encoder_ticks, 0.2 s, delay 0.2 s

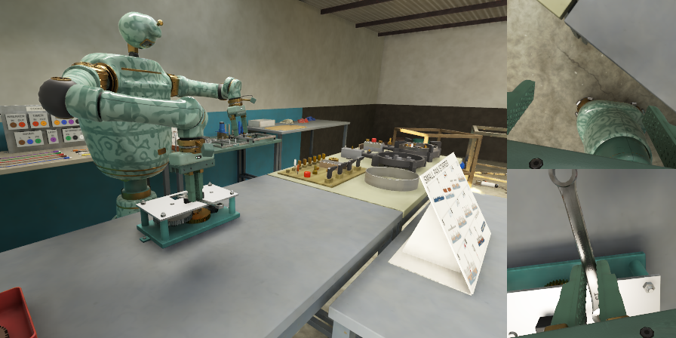R joints 78 61 -81 88 -130 98 21, 501 -406 135, 4 -3 -100, -41 -91 1, 12. L joints 86 56 -80 123 111 -109 97, 434 229 221, 20 -1 -98, -8 -100 0, 110. Torso joints 372. Base. Camera 821 -1039 399, -24 93 -26, 97 25 1
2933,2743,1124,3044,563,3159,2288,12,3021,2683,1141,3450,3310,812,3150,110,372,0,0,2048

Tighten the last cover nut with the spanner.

2925,2757,1117,3039,580,3130,2189,0,3022,2683,1141,3450,3310,811,3150,110,372,0,0,2048
